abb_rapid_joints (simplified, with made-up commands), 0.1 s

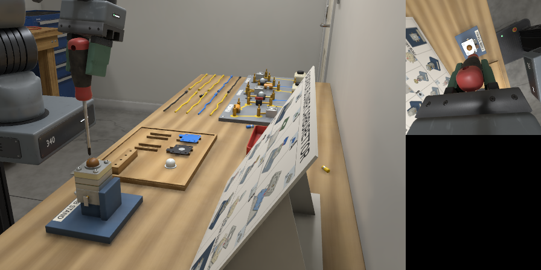R joints 28 7 108 -19 64 87, 392 -237 1091, -9 -29 -95, -96 28 1, 33. Torso joints 504. Base. Camera 707 -832 1221, -18 92 -36, 98 20 1
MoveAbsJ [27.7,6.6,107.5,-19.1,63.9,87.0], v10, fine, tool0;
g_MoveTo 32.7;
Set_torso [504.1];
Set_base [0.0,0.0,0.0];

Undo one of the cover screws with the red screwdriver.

MoveAbsJ [28.2,12.9,99.6,-17.0,74.4,114.8], v400, fine, tool0;
g_MoveTo 0.0;
Set_base [0.2,0.0,0.0];
